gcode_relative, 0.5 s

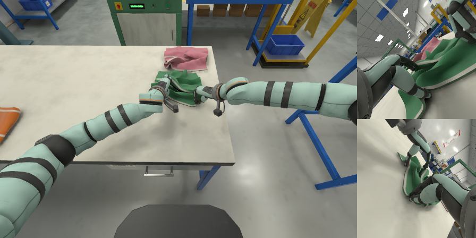R 586 -81 815, 17 19 -97, 65 72 25, 0, tips 12 34 105, 18 41 105, 3 44 106. L 641 45 833, 49 -9 -87, -85 15 -50, 70, tips 13 2 104, 18 -80 105, 4 -80 106. Base. Head 0 46. Camera 165 -1 1307, 56 0 -83, 0 -100 0

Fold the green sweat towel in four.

T1 G91 G1 X0.5 Y0.7 Z1.9 A0.1 B-0.2 C0.0 S0.0
T1 M100 (thumb) 1.6 17.7 -7.7
T1 M100 (index) -1.8 -11.5 -5.5
T1 M100 (middle) 0.7 -5.4 -2.7
T2 G91 G1 X0.0 Y0.0 Z0.0 A0.0 B0.0 C0.0 S71.2
